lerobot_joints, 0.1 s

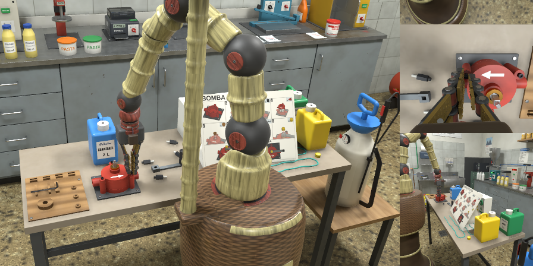R joints -37 9 43 103 0 24 -147, 393 269 86, 0 0 -100, -8 100 0, 7. Torso joints 295. Base. Camera -930 528 1012, 81 -32 -50, -33 -94 6
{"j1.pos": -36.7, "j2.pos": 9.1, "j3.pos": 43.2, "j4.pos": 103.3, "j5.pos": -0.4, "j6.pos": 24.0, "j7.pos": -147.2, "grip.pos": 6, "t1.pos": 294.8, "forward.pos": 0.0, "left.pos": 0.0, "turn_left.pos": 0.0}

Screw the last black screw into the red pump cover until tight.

{"j1.pos": -36.6, "j2.pos": 9.2, "j3.pos": 43.2, "j4.pos": 103.3, "j5.pos": -0.5, "j6.pos": 24.1, "j7.pos": -135.2, "grip.pos": 0, "t1.pos": 294.7, "forward.pos": 0.0, "left.pos": -0.1, "turn_left.pos": 0.0}
